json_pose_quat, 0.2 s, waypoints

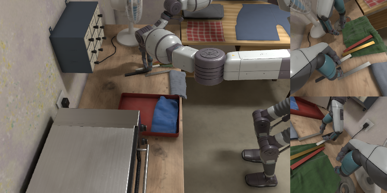R 788 -344 874, 2 1 -100, 83 56 2, 24, tips 21 36 153, 30 80 155, 6 80 155. L 821 -160 857, -11 29 -95, -31 90 31, 22, tips 21 -36 153, 30 -79 155, 6 -79 155. Base. Camera 700 984 1855, 9 -67 -74, -100 -9 -4
{"right": {"position": [0.788, -0.344, 0.874], "rotation": [0.007, 0.471, 0.882, 0.010], "gripper": 0.024, "thumb": [0.021, 0.036, 0.153], "index": [0.030, 0.080, 0.155], "middle": [0.006, 0.080, 0.155]}, "left": {"position": [0.821, -0.160, 0.857], "rotation": [0.030, 0.167, -0.973, -0.156], "gripper": 0.022, "thumb": [0.021, -0.036, 0.153], "index": [0.030, -0.079, 0.155], "middle": [0.006, -0.079, 0.155]}, "base": [0.000, 0.000, 0.000]}

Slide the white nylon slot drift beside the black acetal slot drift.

{"right": {"position": [0.788, -0.345, 0.874], "gripper": 0.023, "thumb": [0.021, 0.036, 0.154], "index": [0.030, 0.081, 0.155]}, "left": {"position": [0.823, -0.161, 0.857], "gripper": 0.023, "thumb": [0.021, -0.036, 0.154]}}
